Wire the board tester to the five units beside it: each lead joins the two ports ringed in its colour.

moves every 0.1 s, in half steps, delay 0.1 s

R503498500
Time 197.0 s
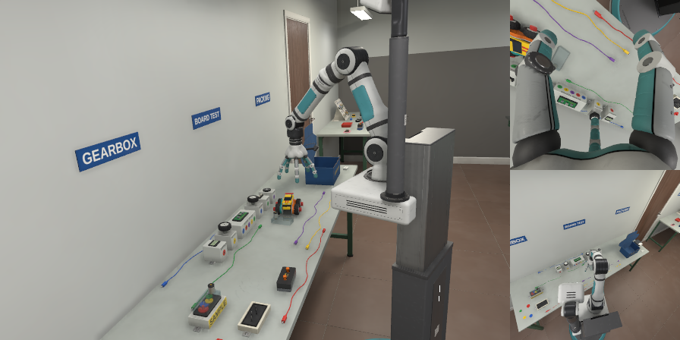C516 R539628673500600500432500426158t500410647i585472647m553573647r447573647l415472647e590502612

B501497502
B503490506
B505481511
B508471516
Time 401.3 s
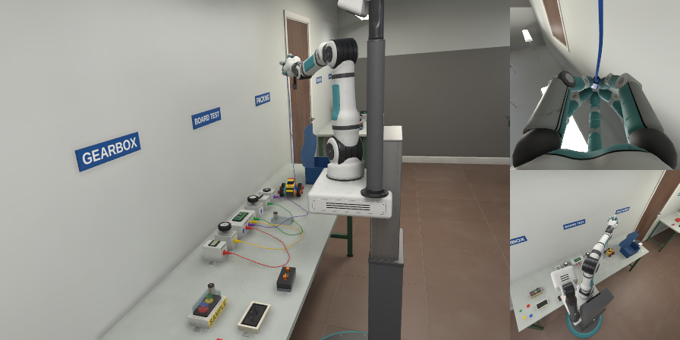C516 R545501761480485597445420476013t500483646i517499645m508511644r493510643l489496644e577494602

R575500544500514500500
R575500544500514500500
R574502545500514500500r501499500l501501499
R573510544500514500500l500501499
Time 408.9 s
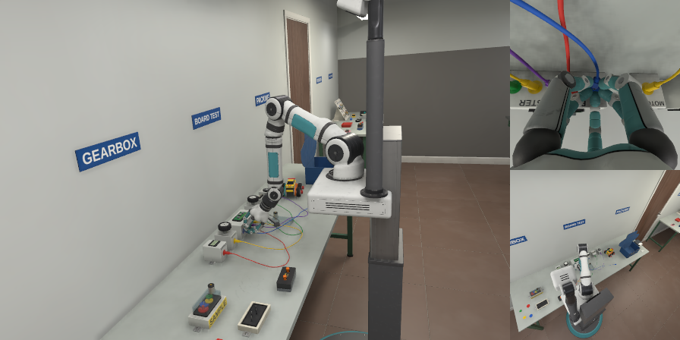C516 R474695674442579518421451464013t500483646i517499645m508511644r493510644l489496644e521545653

hold
Rl501501499
Rt500505498i493498498m498498499r501498499l502501499
Rt500506497i492498497m497497498r502497498l503502498
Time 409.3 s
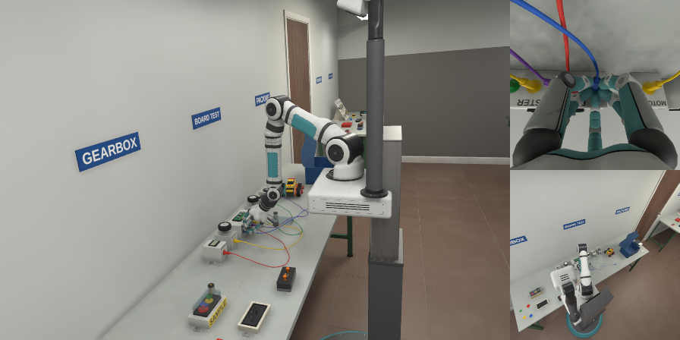C516 R474695675442579518421451464012t500483646i517499645m508511644r494509644l489496644e521545652

Rt500507496i490499495m496495497r503496497l505502497
R498498501503500503500
R496498501502500506500i489498495m497496497r503495497l505503497
R497500503505500512500t500506497
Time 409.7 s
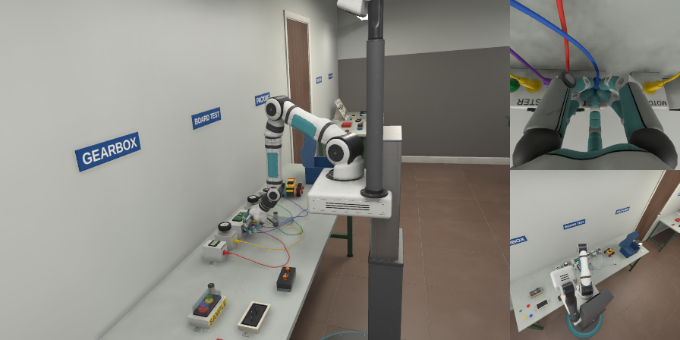C516 R474695675440578519422449463008t500484645i517500645m507509643r494508643l491496643e521545653

R497500503507500518500t500508496i487499494m495494496r504494496l506504496
R495500504508500519500t500510495i484500492m494492495r506492494l509504494
R495500504507500518500t500512494i482501490m492491493r507490492l511505493
R497500503506500516500t500508496i486500493m494493495r505492495l508504495
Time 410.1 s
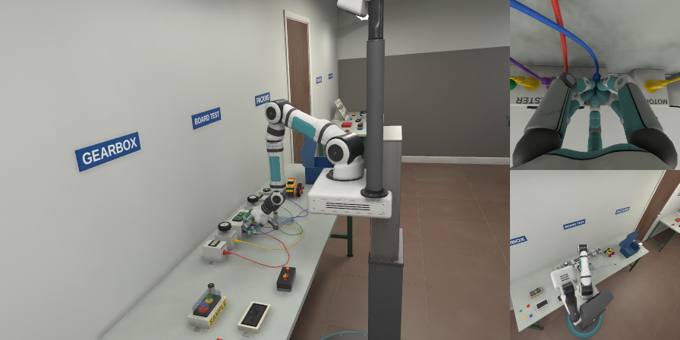C516 R473695675431569523429442461005t500487644i514500644m506508642r495507642l493496642e521550656

R498500501506500513500t500510494i484500491m493491493r507491493l510505493
Rt500512493i482501489m492489492r509489491l512506491
R500500500501500504500t500513491i480502487m491487489r510487488l514507489
Rt500514491i479502486r511486487l515507488
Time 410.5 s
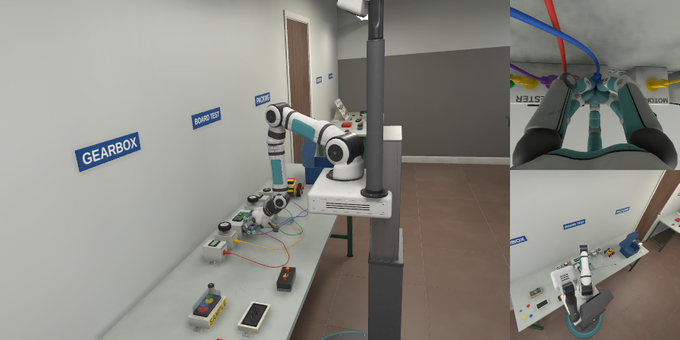C516 R472695675427564524433439459004t500487644i513501643m505507642r494507642l493496642e521553657

R503500500m491487489r511486488
Rl514507489
hold
hold
Rt500512493i483502489m493489491r509489490l511506491
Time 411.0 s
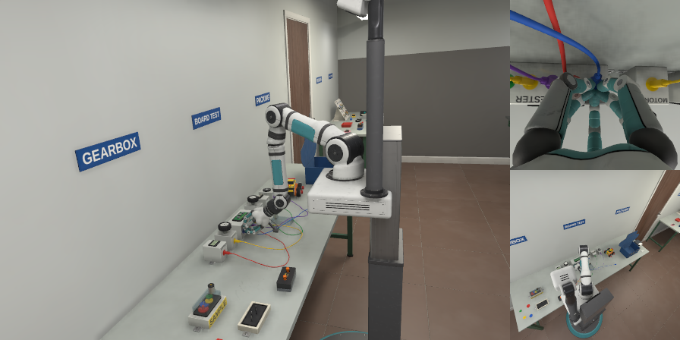C516 R472695675427563524433438459004t500487644i513501643m504507641r494506642l494496641e521554657

Rt500503497i493499496m499498498r503498497l501503498
Rt500493502i505495502m507508504r495509503l488498504
Rt500489502i510493503m510512505r492512504l484497505
Rr493511504
Rt500493501i507494502r493511504
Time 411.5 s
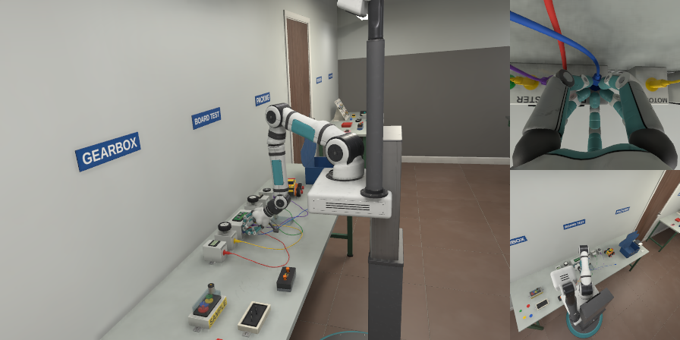C516 R473695675427564524433438459023t500478646i521497646m512517646r491512643l480494646e521554658

Rt500498501i504494502r493511505l497499501
Rr492512505
Ri501495501r491513505
Rr491514505
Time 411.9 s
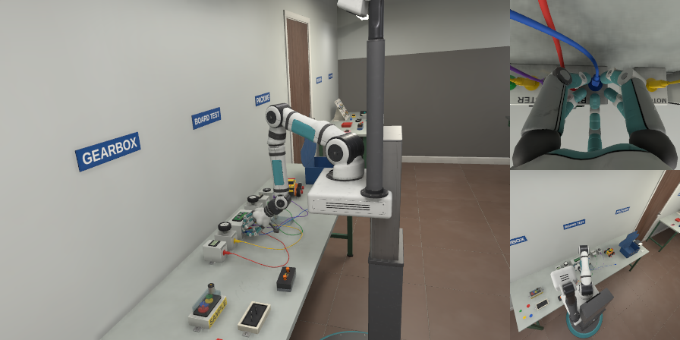C516 R473695675427564524433438459028t500476647i525492647m514519646r490514644l478493646e521554658

R498496501500502497500i499497500r490515505
R506498498496506493500r490515506
R511500494494508489500i498502499r490514505
R513502494495508488500r491512505
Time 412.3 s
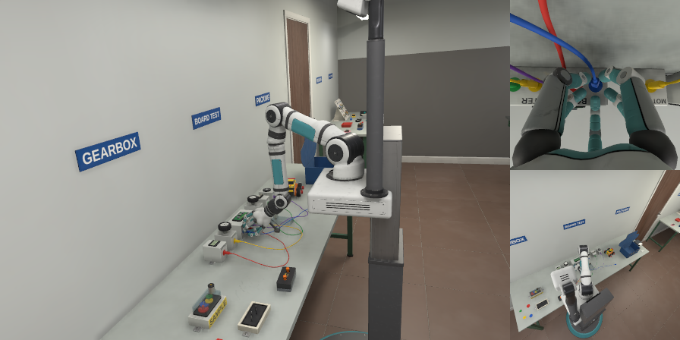C516 R475696674431568525429440463034t500476647i524490647m514519646r485522647l478493646e521552656

R511502494496506493500
R505500496497502497500i499501500r495505502
Rr497502501
Ri500501500r499500501
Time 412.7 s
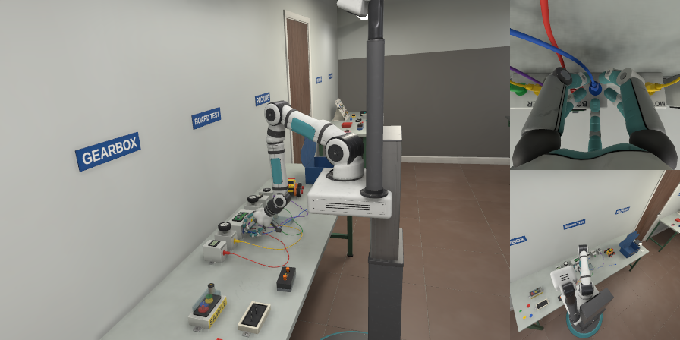C516 R476697673434570526426442466038t500476647i523492647m514519646r481526649l478493646e520551655

Rr500499500
Rt500504500i497502500m498498500r504494498l503501500
Rt500508500i493502500m496495500r507490498l506502500
Rt500510500i490503500m494492500r508488498l509503500
Rt500506500i495502500r508489499l505501500
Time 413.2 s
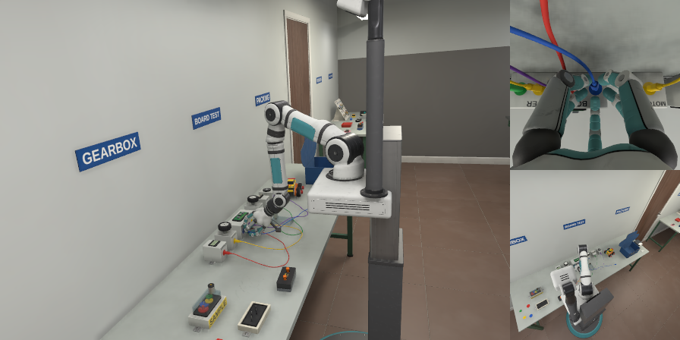C516 R476697674434570526426442466023t500483647i517494647m511515647r487518648l483495647e520551655

Ri494502500r504494499l505501500
Rt500502499i497500499l502501500
Rt500507497i491502495m496495496r504495496l507502496
Rt500512494i484504491m492489492r508489492l513504492
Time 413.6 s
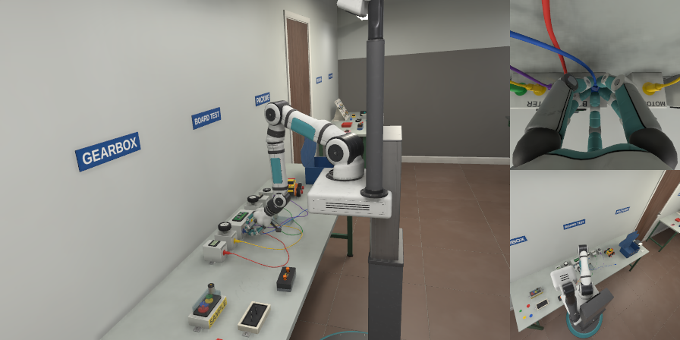C516 R476697674434571526426443466011t500485647i515496647m507510646r492511646l488496646e520551655

Rt500515491i480505487m490486489r510486489l516505489
Rt500513492m491489491r508489491
Rt500512493i482503489m492489492l510506493
hold
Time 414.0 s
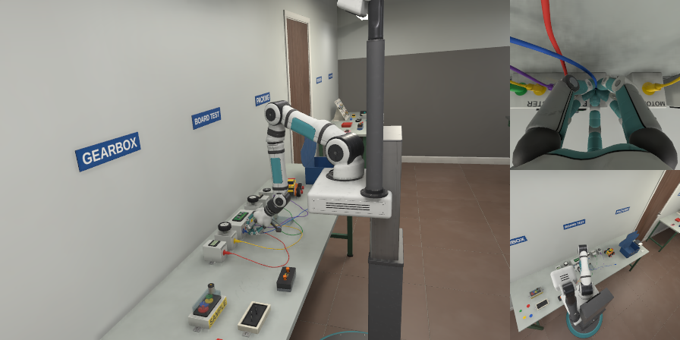C516 R476697673434571526426443466004t500489646i513499646m506508644r494507643l494496643e520551655

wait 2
R498500501
R494498502
R489496506
R485494507
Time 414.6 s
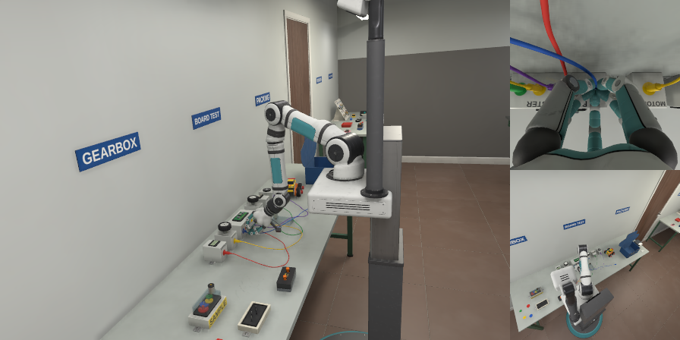C516 R476696674434571525425443466004t500488646i513499646m506507644r494507643l494496643e520550655

R485494507
hold
hold
hold
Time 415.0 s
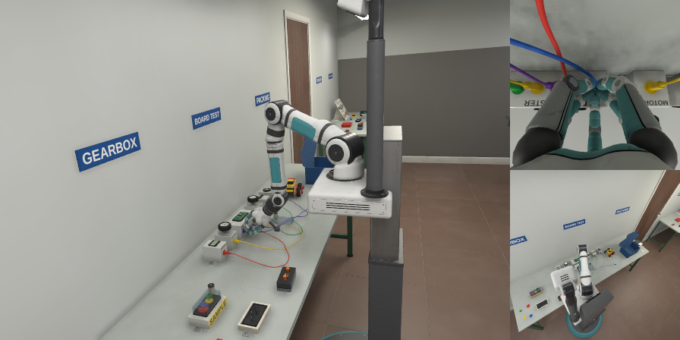C516 R475696674434571525425443466005t500488646i513499646m505507644r494508643l493496643e520550654

R498496501t500510494i485502491m494492494r506492494l507504495
R503496500t500501497i495499496m500500498r500500498l497501499
R503496500t500490500i507495500m507510502r493510502l486497503
R504496499t500487500i511494501m510514503r491513503l483496504
R510494497t500488501i511494501l486496504
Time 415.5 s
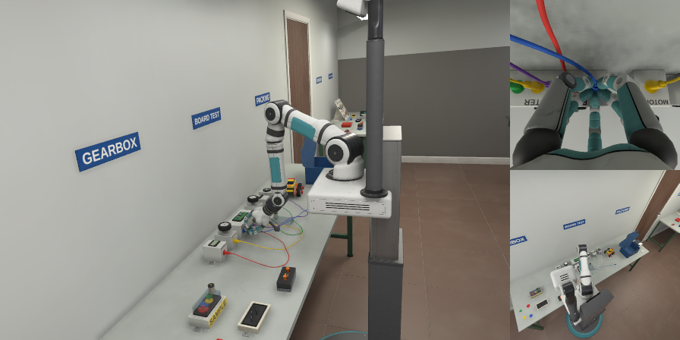C516 R475696674434571526426443466023t500479646i519495646m511515645r489515645l483494645e520550654

R512490495t500494501
R509486495i503499501
R507480496t500501500
R510472497t500501500i499500500l499500500
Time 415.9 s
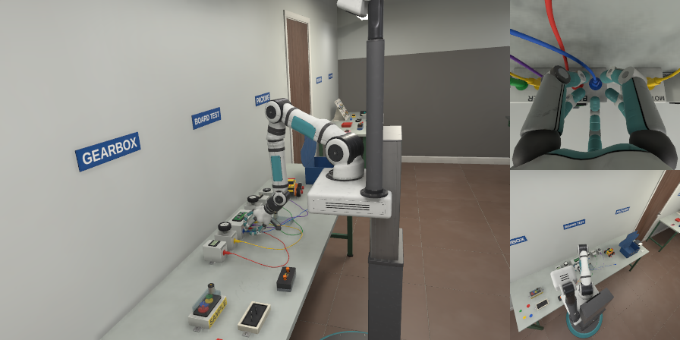C516 R477693673434570526426442466037t500473647i526492647m516521646r485521647l476492647e522547654

R516460497
R527446498500506500500
R534438500500512500500
R535450505499520498500
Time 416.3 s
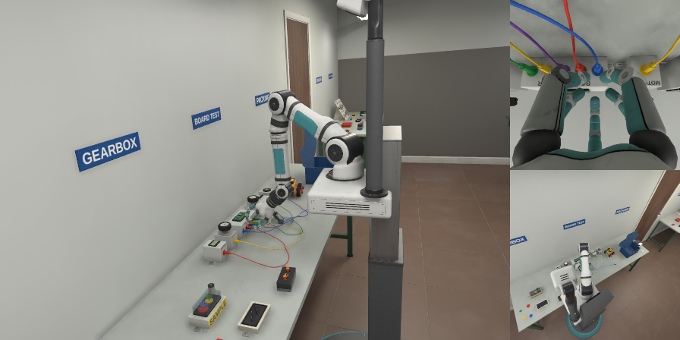C516 R482682673435571529424443469036t500474647i525492647m516521646r485521647l475492647e527536651

R532466507500530497500
R528478508500534497500
R525484508499534498500
R526488510500536500500
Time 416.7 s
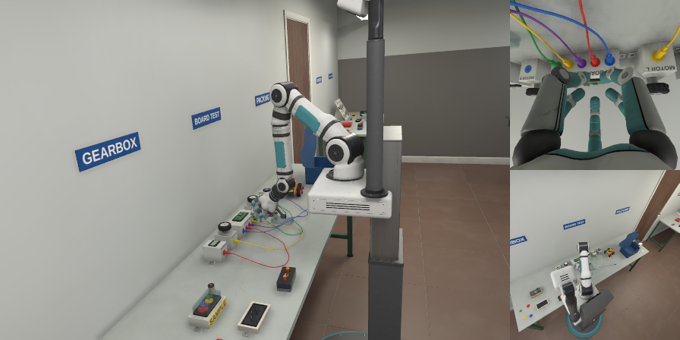C516 R488676676445572542418444489036t500474647i525492647m516521646r485521647l475492647e527530645

R526490510500536500500
R523492509499536498500
R522494511499534498500
R520494512499534498500
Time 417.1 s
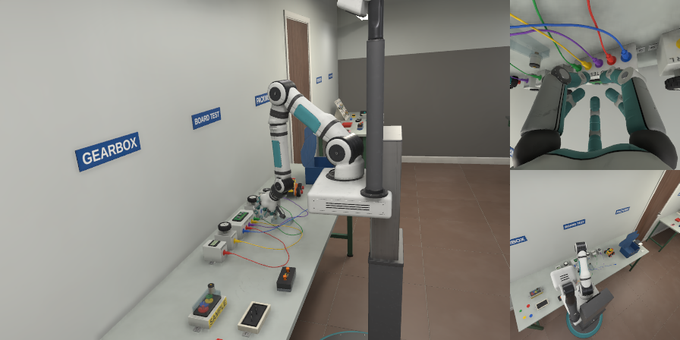C516 R494675678459573555418444512036t500474647i525492647m516521646r485521647l475492647e525528640

R520496512499536498500
R519496510499536498500
R520496512500534500500
R520498512500534500500
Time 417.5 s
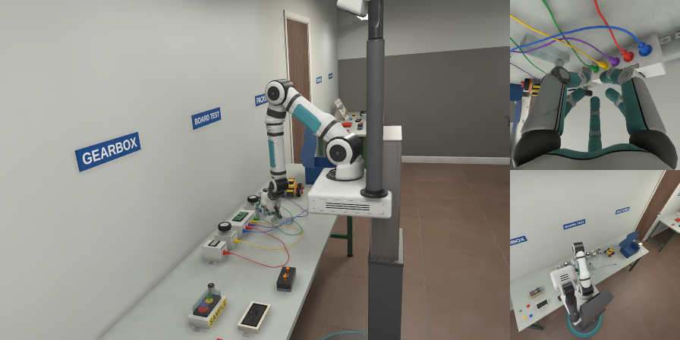C516 R498674681475573563424445534036t500474647i525492647m516521646r485521647l475492647e522527636

R522498511499536498500
R520498512499536498500
R520498512499536498500
R520498512499534498500
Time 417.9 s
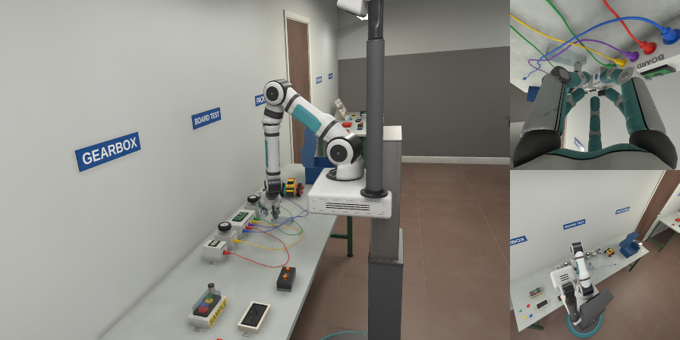C516 R503674684494574567436446554036t500474647i525492647m516521646r485521647l475492647e520527634

R521496513498534501500
R521498513498536501500
R521498513499536498500
R523498515499534498500
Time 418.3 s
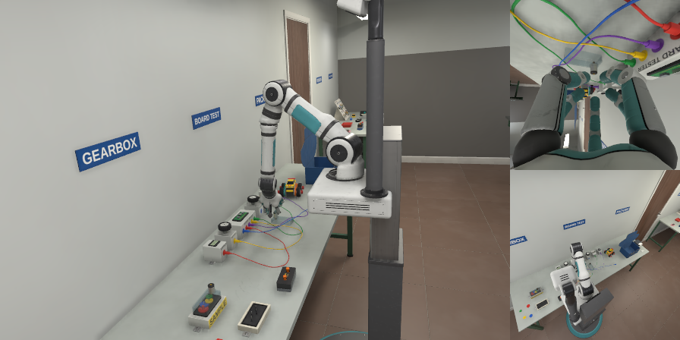C516 R508674687512575565452447570036t500474647i525492647m516521646r485521647l475492647e520528634

R524498514498534501500
R526498515498536501500
R526496515498536501500
R527498517498534501500
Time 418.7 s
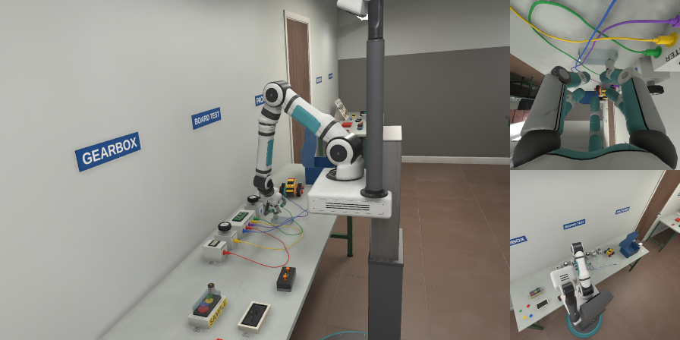C516 R513674690528576559473447581036t500474647i525492647m516521646r485521647l475492647e521529636

R528498518500532500500
R527498517499528498500
R524498514497522500500
R519498510498516501500
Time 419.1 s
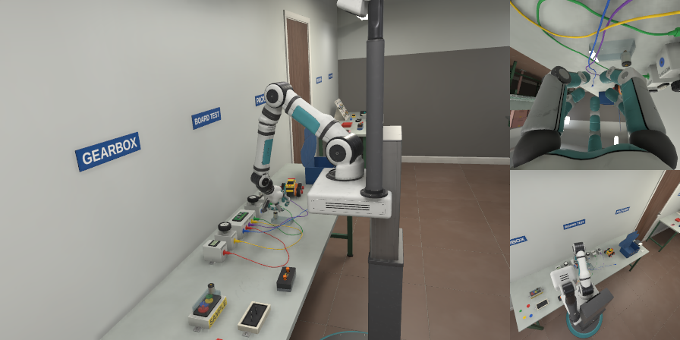C516 R519674693540577551491448585036t500474647i525492647m516521646r485521647l475492647e522530640

R515496509501510502500
R508498504
R503498500500502500500
hold
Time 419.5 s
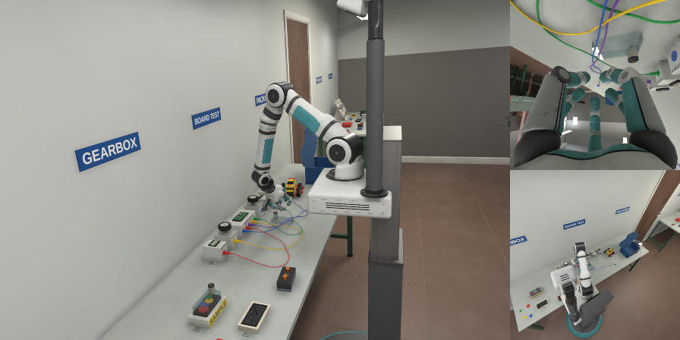C516 R521673694542577549496448585036t500474647i525492647m516521646r485521647l475492647e523530641

R503498500
hold
hold
B499498500
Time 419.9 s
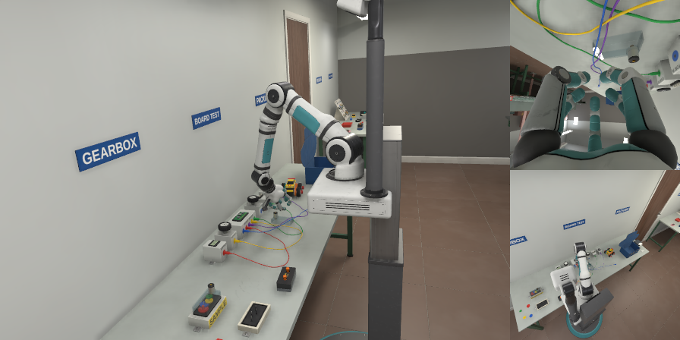C516 R521673694542577549496448585036t500474647i525492647m516521646r485521647l475492647e523530641

B498492500
B496485499
B494477499
B491469499
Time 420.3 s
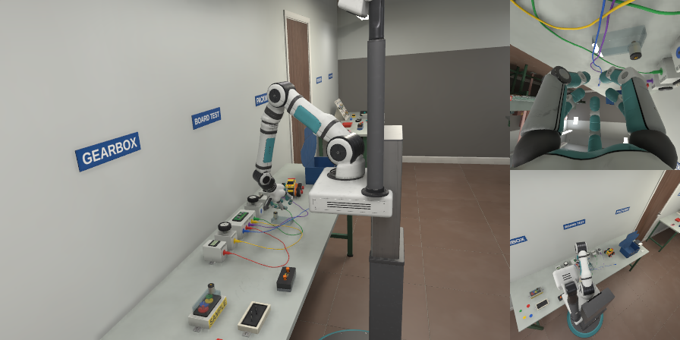C516 R525673699542577549496448585036t500474647i525492647m516521646r485521647l475492647e527530647

B489462499
B488456498
B487451498
B485448498
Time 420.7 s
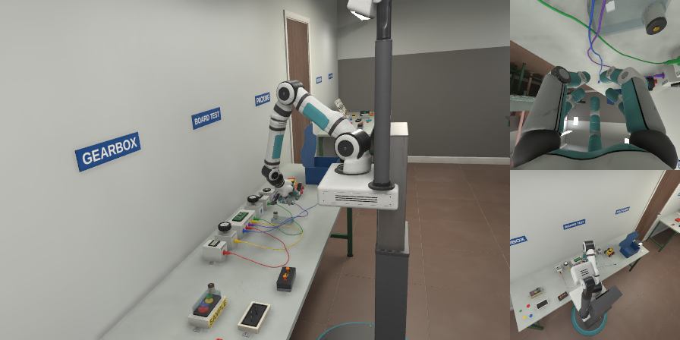C516 R537673716542577548496448585036t500474647i525492647m516521646r485521647l475492647e539530663

B484445498
B484443498
B484442498
B484443498
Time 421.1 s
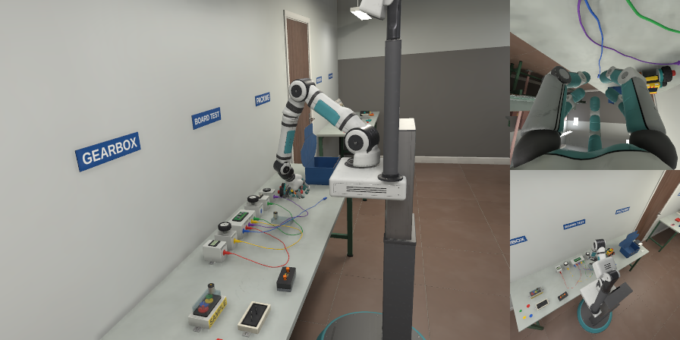C516 R554673738542577548497448585036t500474647i525492647m516521646r485521647l475492647e555530684

B485445498
B486448498
B487451498
B488456498
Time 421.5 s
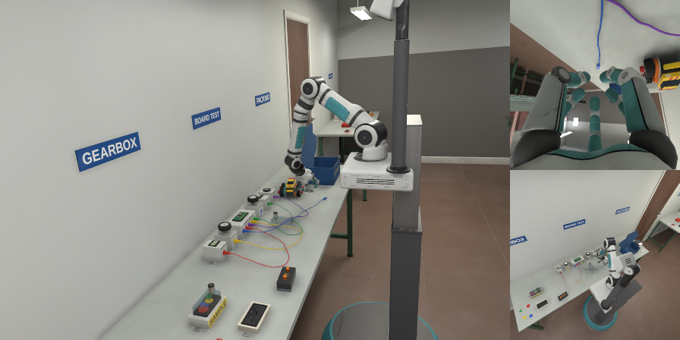C516 R569673758543577548497448586036t500474647i525492647m516521646r485521647l475492647e570530704

B489462498
B491469498
B493476499
B495483500
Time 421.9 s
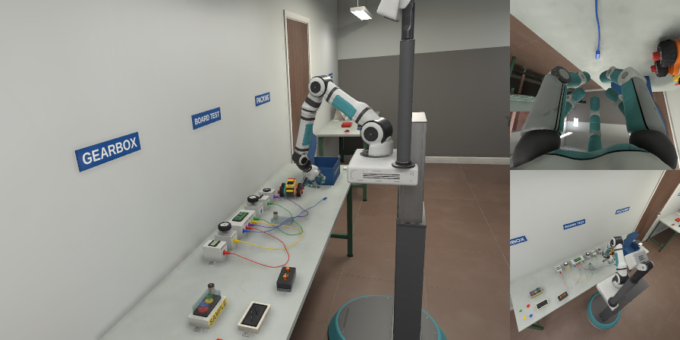C516 R579674770543577548498448586036t500474647i525492647m516521646r485521647l475492647e579530717

B497491500
R500498497
hold
hold
